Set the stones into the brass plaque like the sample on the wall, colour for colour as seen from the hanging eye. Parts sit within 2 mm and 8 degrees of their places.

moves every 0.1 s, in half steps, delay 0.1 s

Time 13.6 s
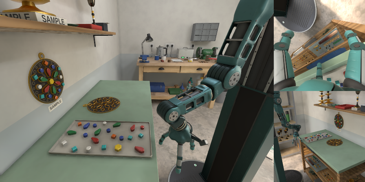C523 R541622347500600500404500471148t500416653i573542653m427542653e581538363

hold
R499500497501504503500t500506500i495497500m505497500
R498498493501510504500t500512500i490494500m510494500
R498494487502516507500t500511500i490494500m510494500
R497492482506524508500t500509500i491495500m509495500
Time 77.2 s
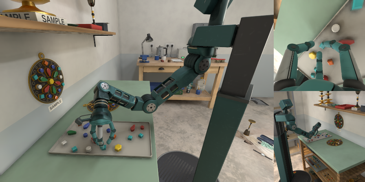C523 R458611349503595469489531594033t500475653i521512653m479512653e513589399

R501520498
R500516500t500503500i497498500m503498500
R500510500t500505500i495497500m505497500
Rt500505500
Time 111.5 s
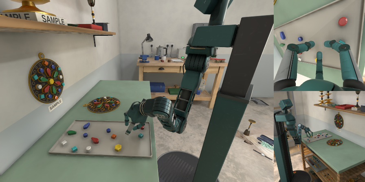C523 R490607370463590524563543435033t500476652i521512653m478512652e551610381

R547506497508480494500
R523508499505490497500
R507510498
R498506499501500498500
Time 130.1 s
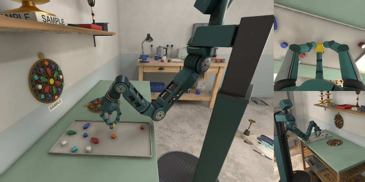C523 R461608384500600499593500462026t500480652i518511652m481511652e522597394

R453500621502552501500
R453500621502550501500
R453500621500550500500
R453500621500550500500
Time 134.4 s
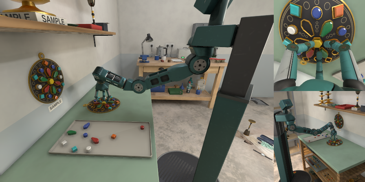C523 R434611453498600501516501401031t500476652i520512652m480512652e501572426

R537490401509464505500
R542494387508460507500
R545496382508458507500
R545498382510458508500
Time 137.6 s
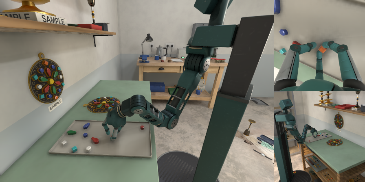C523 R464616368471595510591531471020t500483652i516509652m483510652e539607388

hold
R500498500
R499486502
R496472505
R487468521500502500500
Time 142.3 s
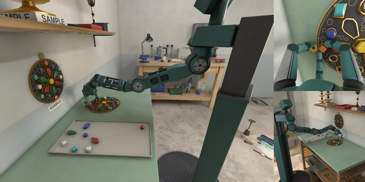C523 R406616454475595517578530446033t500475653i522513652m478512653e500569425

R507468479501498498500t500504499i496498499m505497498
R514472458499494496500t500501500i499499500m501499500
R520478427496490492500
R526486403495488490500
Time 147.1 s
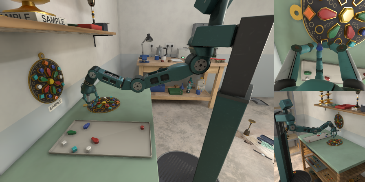C523 R418609435501600500594499465018t500483652i516509652m485509652e498567421

R491508546501502503500
R495512522
R498514506
R500510500
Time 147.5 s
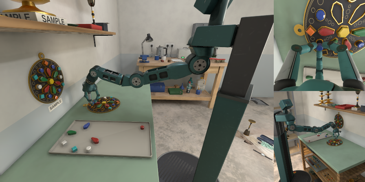C523 R416611443500600500593500464018t500483652i516509652m485509652e497562427

R501506498
hold
hold
R500498500
hold
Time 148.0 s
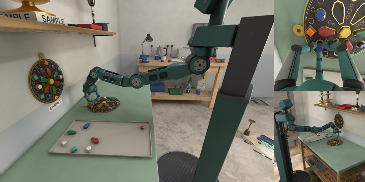C523 R416612443500600500593500463018t500483652i516509652m485509652e497563427

R500500500
R500506500
R501514498
R501518498
R501518498
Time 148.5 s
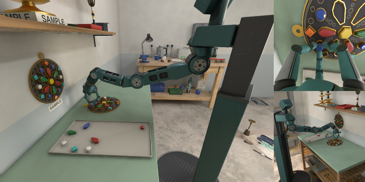C523 R416614443500600500593500463018t500483652i516509652m485509652e498563427

R500514500
R500508500t500504499i495497498m505497498
R500504500t500501499i498499499m502499499
Rt500499500i501500500m499500500
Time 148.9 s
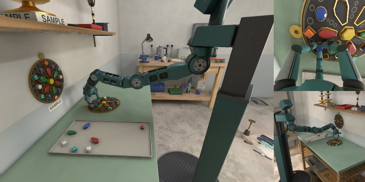C523 R416616443500600500593500463018t500483652i516509652m485509652e498564427

Rt500499500i501501500m499501500
Rt500498500i502501500m498501500
Rt500497500i502501500m498501500
hold
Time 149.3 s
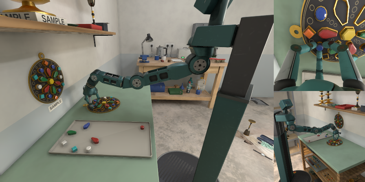C523 R416616443500600500593500463022t500481652i517510652m483510653e498564427

Rt500498500m498501500
hold
Rt500499500
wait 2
R500486500
R499474496t500497500i503502500m498501500
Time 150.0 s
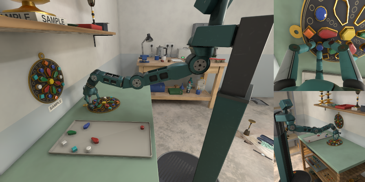C523 R416616443500600500593500463027t500478652i519511652m481511653e498564427

R498466480501498504500t500494500i505503500m495503500
R499468460502496507500
R495478431503494511500
R490486408503492516500
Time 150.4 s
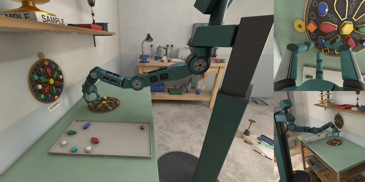C523 R416610439497600501594503465036t500473652i522513652m478513653e498566424

R490494391506488519500
R489496380506488521500
R490498377505488523500
R488496378505488523500
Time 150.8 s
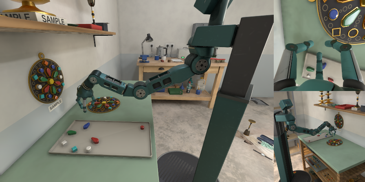C523 R413608416483598504595517472038t500472652i523514652m476514653e502576412

R488498378506488521500
R488498382506488521500
R491500394504488520500
R492500411503490518500
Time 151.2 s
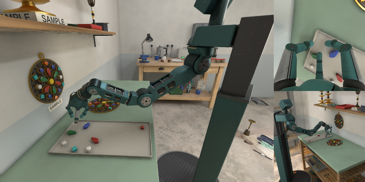C523 R410607390467594506592534482038t500472652i523514652m476514653e507580398

R494504437503494511500
R497506459502496507500
R498508480501498504500
R500510494
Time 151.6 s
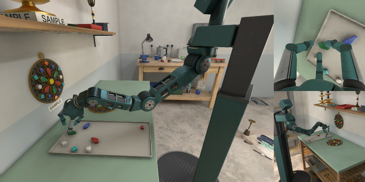C523 R408608376458590506590543488038t500472652i523514652m476514653e509581391

hold
hold
hold
R495508503
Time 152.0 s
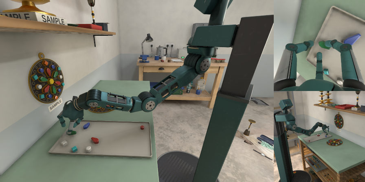C523 R408609375457590506589543488038t500472652i523514652m476514653e509581391

R490514505
R488520504499498502500
R491522503
R496520501
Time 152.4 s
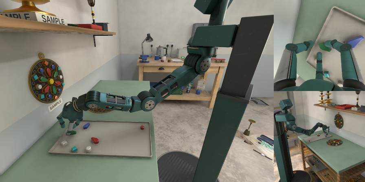C523 R407612375457590505589544488038t500472652i523514652m476514653e509580391

R498514499t500503500i498499500m503498500
R500510500t500505500i496498500m505497500
hold
Rt500505500i496498500m505497500
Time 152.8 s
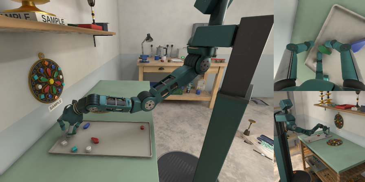C523 R406615375456590505589544489034t500475652i522513652m478513653e509581391

R500500500t500504500i496498500
Rt500502499i497498499m503498498
Rt500503498i494497497m507496496
R500498500
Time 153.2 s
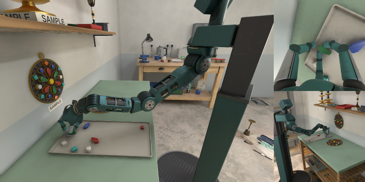C523 R406615375456590505589544489026t500480652i519511653m481511653e509581392

R499488502t500502499
R503474505502502501500
R504468518502506501500
R507470536500510500500
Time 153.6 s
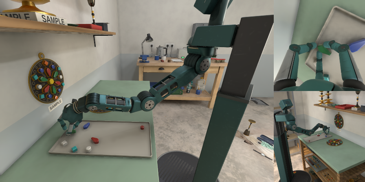C523 R406613376456590506589544488023t500482650i519511652m482510652e509580391

R510476564498518499500
R515484587500524500500
R520492606501530498500
R522496617501534498500
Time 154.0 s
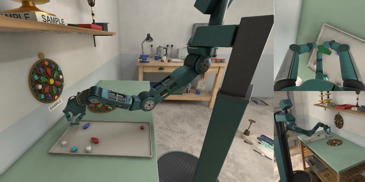C523 R408608389457590511587544478023t500482650i519511652m483510652e509583396

R521498621500536500500
R521500621500534500500
R521500621500534500500
R523500621503534499500
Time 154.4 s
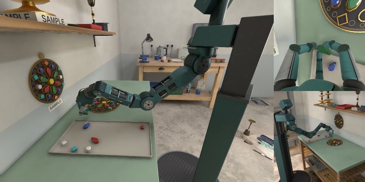C523 R413607414461590520579544456023t500482650i519511652m483510652e510587404

R523500621503534499500
R521500621500536500500
R520500618500536500500
R520500616500534500500
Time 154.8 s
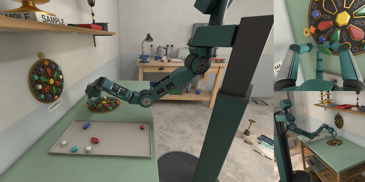C523 R418607441468590530565544438023t500482650i519511652m483510652e509587414

R518500605502530501500
R517502588503524499500
R513504563501518498500
R508506540500512500500
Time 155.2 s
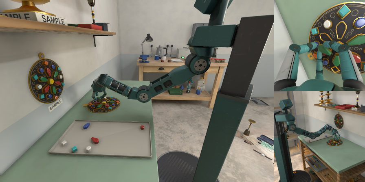C523 R422608463476590536550544425023t500482650i519511652m483510652e507584422

R504512520
R500514506
R500510500
hold
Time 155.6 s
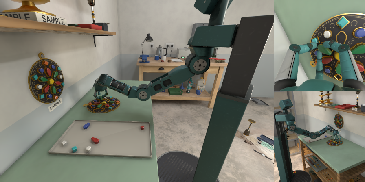C523 R423610469478590538546544422023t500482650i519511652m483510652e507583425

R501502498
hold
hold
hold
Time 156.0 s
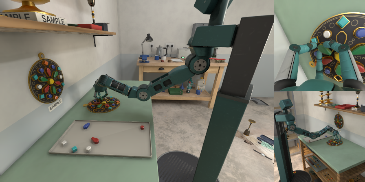C523 R423611469478590538546544423023t500482650i519511652m483510652e507583425

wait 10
R500506500500502500500
R500514500
R501518498
R500516500
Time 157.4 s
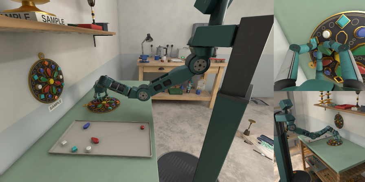C523 R423613469478590538545544422023t500482650i519511652m483510652e507583425

R500512500
R500508500
R500504500t500498501i497498499m503498499
Rt500494501i502501500m498501500
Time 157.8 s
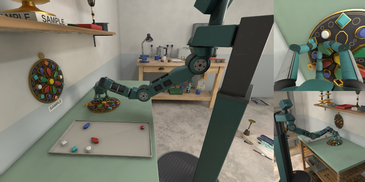C523 R423615469478590538545544422023t500482650i519511651m482510652e508584425

Rt500491502i505503501m494503501
Ri505503501m494504501
Ri506503502m495503501
Ri506504502m498501500
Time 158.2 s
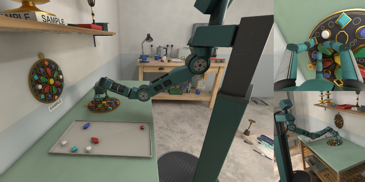C523 R423615469478590538545544422035t500474652i521512652m477513653e508584425

Ri502501501
hold
Ri499500500
hold
R500498500
R501486498
R502476494t500498500i501500500m499501500
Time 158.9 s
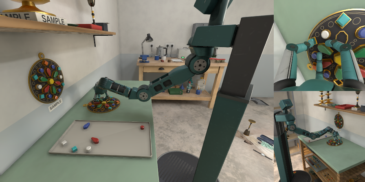C523 R423615469478590538545544422038t500473653i524514653m476514652e508584425

R505470478498500499500
R509472459
R512478432497500497500
R518486409493502496500
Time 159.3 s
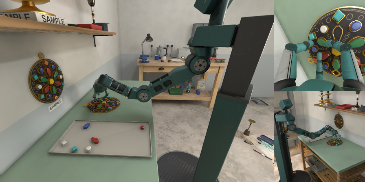C523 R425609463478590537545543422041t500471653i525514653m475514653e508584422

R521492391493502496500
R524498384493502496500
R525500380491500495500
R525500380491500495500
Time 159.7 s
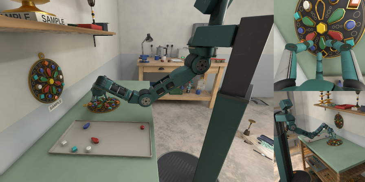C523 R429608439481593532546537419041t500471653i525514653m475514653e509586412

R525500382492502493500
R523500381492502493500
R523498379491502495500
R525500380491500495500
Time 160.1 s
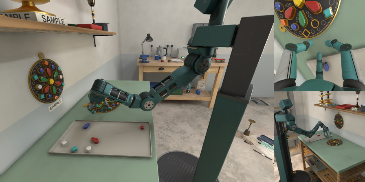C523 R434608413485595527546531417041t500471653i525514653m475514653e510585399

R525498380491500495500
R523500381491502495500
R523500381491502495500
R524500384491500495500
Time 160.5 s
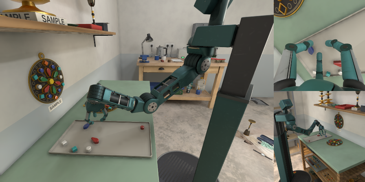C523 R440608387488597521546524415041t500471653i525514653m475514653e511581386

R522500396493500496500
R518500413493500496500
R513502437
R507506460496500499500
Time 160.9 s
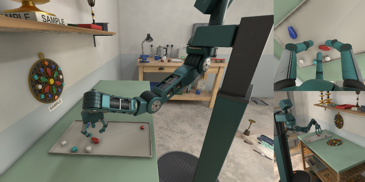C523 R444608366491598517547519414041t500471653i525514653m475514653e512573375

R504510480
R502510494
hold
hold
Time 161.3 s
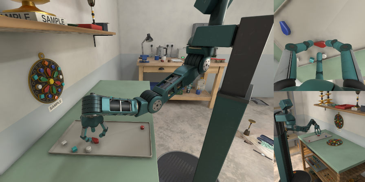C523 R445610362492598516547518413041t500471653i525514653m475514653e512571372

hold
R499506504
R497514508498498499500
R497520508
R498522506500498500500
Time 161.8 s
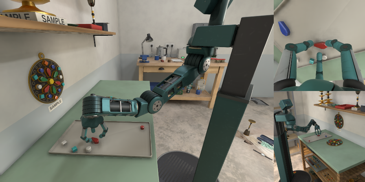C523 R445612363492599515548517414041t500471653i525514653m475514653e512572373

R499520504
R499516502t500503500i496498500m503499500
R500510500t500505500i495497500m504497500
R500506500t500505500i495497500
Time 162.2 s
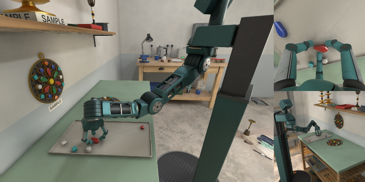C523 R445616363492599515548517414038t500473653i523513653m476514653e513574374

Rt500505500i495497499m505497500
Rt500502499m502499499
Rt500504498i493496497m506497497
Rt500504498i492496497m507496497
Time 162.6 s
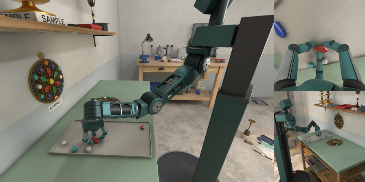C523 R444616363492599515548517414029t500478652i519511653m480512653e513574374

Rt500504499i493496497
hold
hold
R500486500498502499500
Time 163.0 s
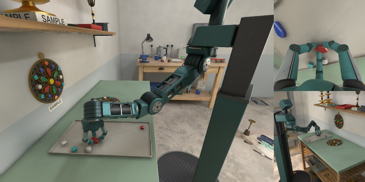C523 R444616363492599515548517414024t500482651i518510652m481511652e513574374

R497472501497506501500
R485466508492518506500
R472468514484534510500
R456472530477556513500
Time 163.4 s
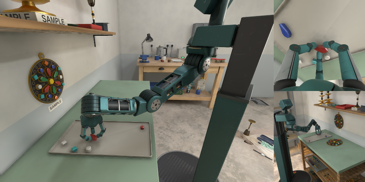C523 R442611364490599511539514409024t500482651i518510652m481511652e511571374

R444478547471574518500
R438482572467586523500
R435484594468592527500
R439486608470590526500
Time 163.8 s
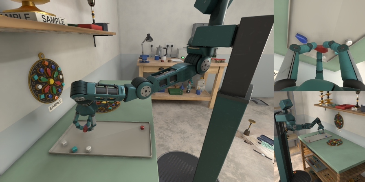C523 R430607376478598498484495401024t500482651i518510652m481511652e502558382

R445488615471586524500
R452490619471584524500
R459492623472584522500
R469494627470584520500
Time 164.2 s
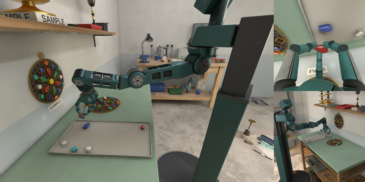C523 R418604400459591498432468434024t500482651i518510652m481511652e495551399

R477494627468584519500
R489496627466588514500
R500496626463590511500
R513496618460592506500
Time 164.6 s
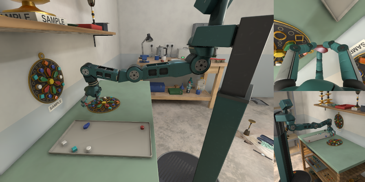C523 R414603428450586506413450497024t500482651i518510652m481511652e493549417

R525500607458594499500
R534502594458594494500
R541504579458594488500
R547506562457592484500
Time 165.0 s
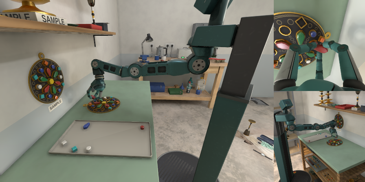C523 R420604450458590512436461566024t500482651i518510652m481511652e496549435

R549504550458594480500
R547510541461594477500
R541512537463594477500
R533514534466596480500
